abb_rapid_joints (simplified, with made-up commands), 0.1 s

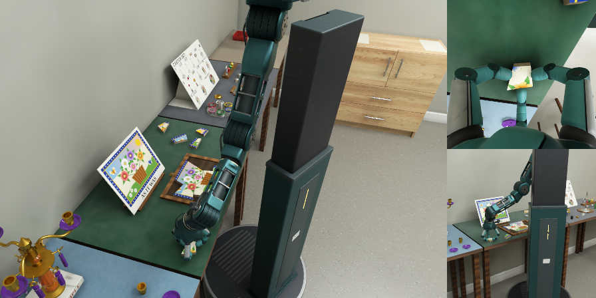R joints -111 22 43 -41 -76 -68, 13 378 9, 0 0 -100, -97 -22 0, 36, tips 0 -26 136, 23 13 136, -22 13 136. Torso joints 797. Base. Camera -512 751 952, 56 -55 -62, -69 -72 2
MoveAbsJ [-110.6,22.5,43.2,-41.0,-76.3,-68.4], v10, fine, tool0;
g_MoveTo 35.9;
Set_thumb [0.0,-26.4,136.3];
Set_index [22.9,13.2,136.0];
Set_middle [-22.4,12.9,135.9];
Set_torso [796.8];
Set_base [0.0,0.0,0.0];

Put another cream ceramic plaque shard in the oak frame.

MoveAbsJ [-110.5,19.4,53.0,-40.1,-81.7,-72.5], v400, fine, tool0;
g_MoveTo 21.4;
Set_thumb [0.0,-20.5,133.9];
Set_index [15.9,9.2,131.7];
Set_middle [-15.5,9.0,132.5];
Set_base [-0.1,0.0,0.0];
